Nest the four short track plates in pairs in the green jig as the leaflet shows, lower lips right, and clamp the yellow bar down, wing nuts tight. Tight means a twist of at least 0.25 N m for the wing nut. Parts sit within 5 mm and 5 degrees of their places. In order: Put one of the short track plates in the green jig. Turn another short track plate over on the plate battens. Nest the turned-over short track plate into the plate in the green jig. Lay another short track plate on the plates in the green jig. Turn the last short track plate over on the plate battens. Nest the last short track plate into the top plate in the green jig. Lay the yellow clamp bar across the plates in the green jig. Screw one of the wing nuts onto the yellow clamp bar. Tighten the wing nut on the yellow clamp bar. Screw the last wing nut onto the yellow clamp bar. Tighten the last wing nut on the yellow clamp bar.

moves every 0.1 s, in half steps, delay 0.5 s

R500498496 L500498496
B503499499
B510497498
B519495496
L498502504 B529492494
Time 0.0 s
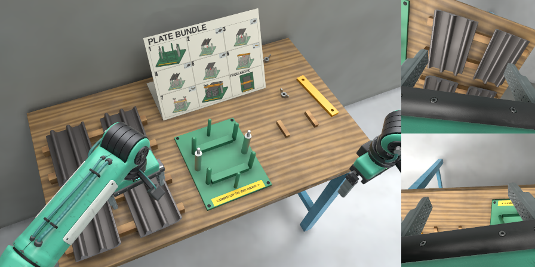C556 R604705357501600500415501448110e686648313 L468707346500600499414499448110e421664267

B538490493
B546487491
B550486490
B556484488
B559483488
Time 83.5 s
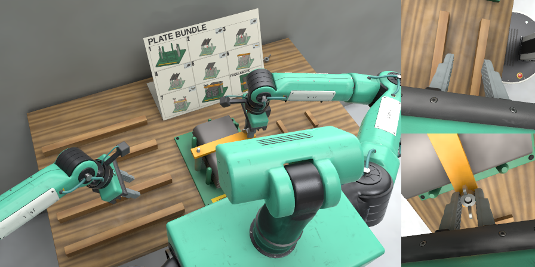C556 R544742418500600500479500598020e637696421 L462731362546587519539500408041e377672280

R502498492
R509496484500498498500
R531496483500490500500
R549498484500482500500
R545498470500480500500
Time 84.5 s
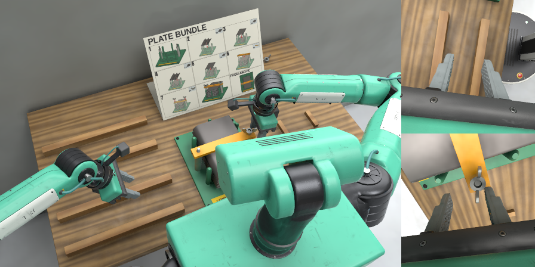C556 R551740414500600500471500596046e642695419 L462731362546587519539500408041e377672280

R469498533498478500500
R494500550500478500500
R524500553500478502500
R552500546502478500500e557478473
R563498519502480500500
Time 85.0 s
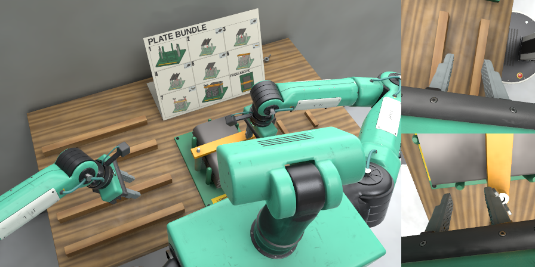C556 R545740407500600500453500588046e637696421 L462731362546587519539500408041e377672280

R558498491502480500500
R536500464500478500500
R512500449500478500500
R482498451500478500500
R458498464500478498500
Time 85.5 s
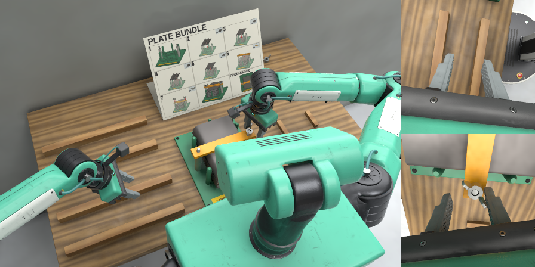C556 R549741417500600500436500577046e640695420 L462731362546586520539500408041e377672280

R452500494500478498500
R457500522500478500500
R480498547500480502500
R503498558500480502500
R533498559502480500500
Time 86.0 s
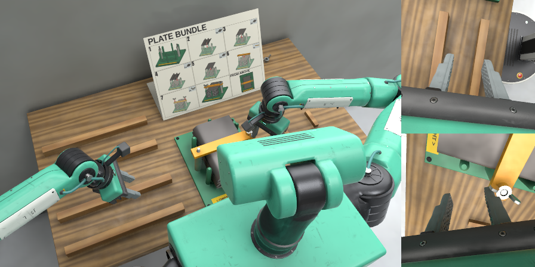C556 R552741408500600500422500563046e646693417 L462731362546587520539500408041e377671280

R550500542502478502500
R554500508500478502500
R547498476500478500500
R524498455502480498500
R500500446502480500500
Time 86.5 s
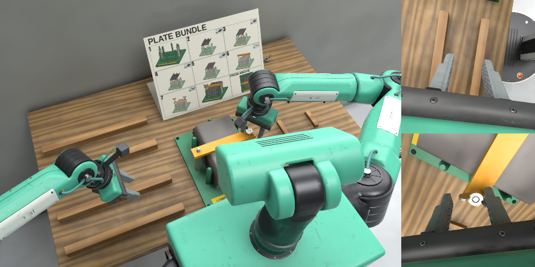C556 R546741417500600499412501547046e638695421 L462731362546587520539500408041e377671280

R474500455500478500500e467504522
R457500474498476500500
R452498508500478500500
R460498536500478500500
R480498555500478500500
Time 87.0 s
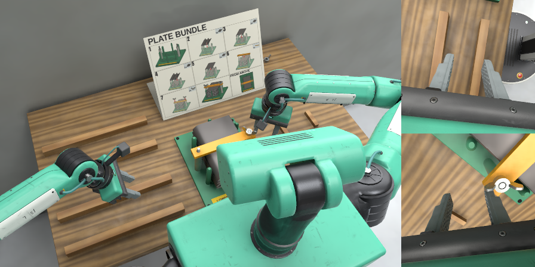C556 R556741415500600501404500529046e649692415 L462731362546587520539500408041e377671280

R507498566500480500500
R534500551500480502500
R549500528502480502500
R550498492502478500500
R540498464502478500500
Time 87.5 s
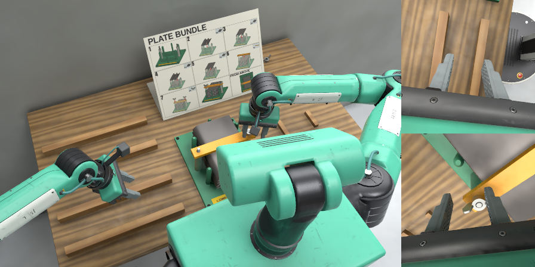C556 R546741415500600500400500508046e639694421 L462731362546587520539500408041e377672280

R516500449500478500500
R492500448500478500500
R466500463500478500500
R452498490498478500500
R451498522498478500500e449504530
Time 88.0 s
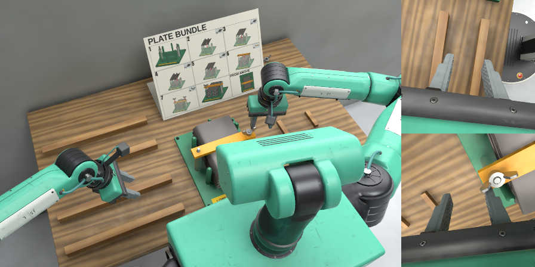C556 R555741422500600500401500489047e647692416 L462731362546587520539500408041e377672280

R460500540500480500500e461500524
R473504527502488500500e473502515
R484508497e482508509
R493508486e492506504
R500506492
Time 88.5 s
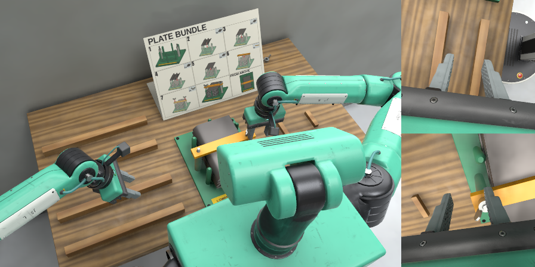C556 R550741414500600499405500469046e643693418 L462731362546587519539500408041e377672280

hold
hold
hold
R500498498500500500460
R500498498500500500460
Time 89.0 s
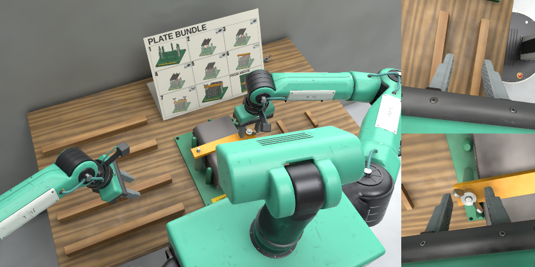C556 R544743418500600500407500462046e637694422 L462731362546587519539500408041e377671280

R500498498500500500466
hold
R502500498500522500500
R502500498500558500500
R502500498500586500500
R502498498500596500500
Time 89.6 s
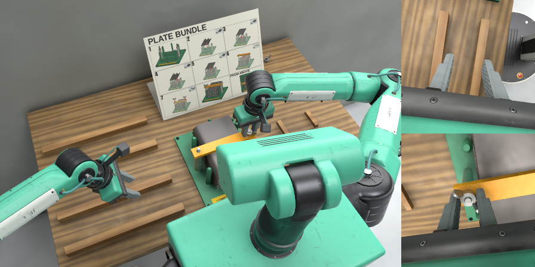C556 R544743418500600500407500462020e637694422 L462731362546587520539500408041e377672280

R502498498500596500500
R502498498500594500500
R502498498498596498500
R502498498498596498500e496500502
R502498500500596500500
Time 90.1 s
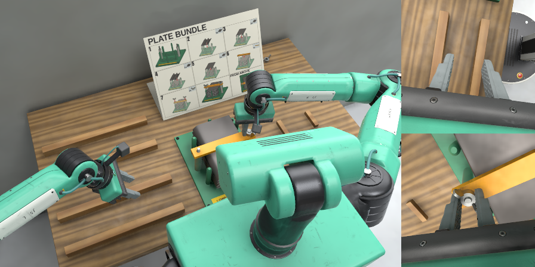C556 R544743418500600500401500489020e637695422 L462731362546587520539500408041e377672280

R502498500500596500500
R502498500500596498500
R502498500500598498500
R502498500500586498500
R502498500500568500500
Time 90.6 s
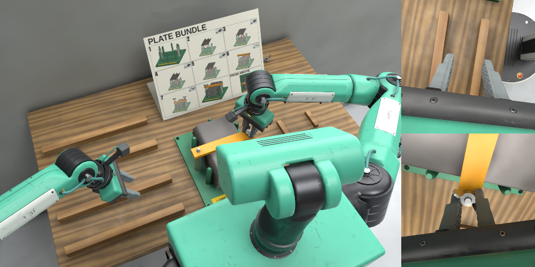C556 R544743418500600500434500575020e637697421 L462731362546587519539500408041e377672280

R502498500500546500500
hold
R502498500500510500500
hold
hold
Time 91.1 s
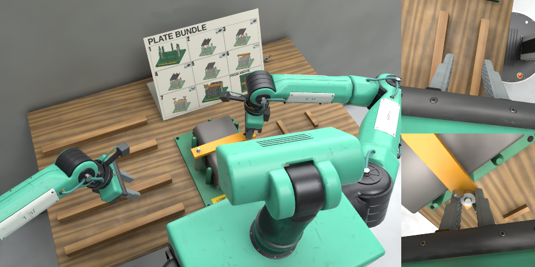C556 R544743418500600500505500600020e636699421 L462731362546587520539500408041e377672280

R502498500500504500524 L486498497
R502494500 L468498495500502500500
R502478500 L448498494500510500500
R504462504 L440500493500518500500
R511458524500506500500 L446500492500518500500
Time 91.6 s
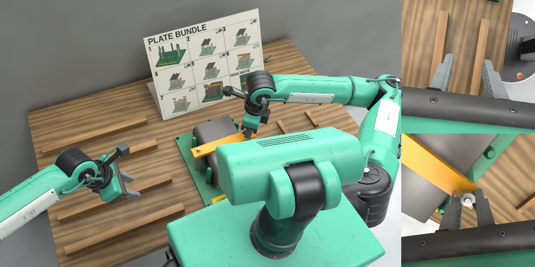C556 R544743418500600500530500595020e637699421 L462731362546587520539500408041e377672280

R520464549500514500500 L460500494500516500500
R534480581500536500500 L480498497
R543496602500558500500 L496498498
R547502616500578500500
R547500616500588500500e512488493
